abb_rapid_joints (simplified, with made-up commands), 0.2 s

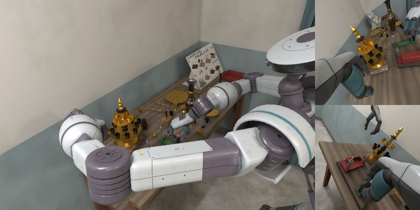R joints 92 29 -85 124 37 -72 54, 564 129 116, 6 2 -100, 73 68 6, 28, tips 21 35 153, 30 83 154, 5 83 154. L joints -42 111 54 84 129 -51 -53, 745 499 203, 0 0 -100, -64 76 0, 43, tips 21 -26 153, 30 -89 155, 5 -90 155. Torso joints 462. Base. Camera -141 766 983, 67 -49 -56, -62 -78 -7
T_ROB_R: MoveAbsJ [92.3,28.8,-85.0,123.8,37.4,-71.6,53.6], v10, fine, tool0;
T_ROB_R: g_MoveTo 27.6;
T_ROB_R: Set_thumb [21.5,34.9,152.7];
T_ROB_R: Set_index [29.7,82.6,154.0];
T_ROB_R: Set_middle [5.1,83.3,154.4];
T_ROB_L: MoveAbsJ [-42.5,110.9,54.4,83.5,129.2,-50.5,-52.7], v10, fine, tool0;
T_ROB_L: g_MoveTo 43.1;
T_ROB_L: Set_thumb [21.1,-25.8,153.1];
T_ROB_L: Set_index [30.0,-89.2,155.0];
T_ROB_L: Set_middle [5.4,-89.5,154.7];
Set_torso [461.5];
Set_base [0.0,0.0,0.0];

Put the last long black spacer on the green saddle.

T_ROB_R: g_MoveTo 35.0;
T_ROB_R: Set_thumb [21.3,31.1,152.7];
T_ROB_R: Set_index [29.9,86.0,154.0];
T_ROB_R: Set_middle [5.6,85.6,154.4];
T_ROB_L: g_MoveTo 43.4;
T_ROB_L: Set_thumb [21.2,-25.5,153.1];
T_ROB_L: Set_index [30.1,-89.2,155.0];
T_ROB_L: Set_middle [5.4,-89.5,154.8];
Set_base [-0.2,0.0,0.0];
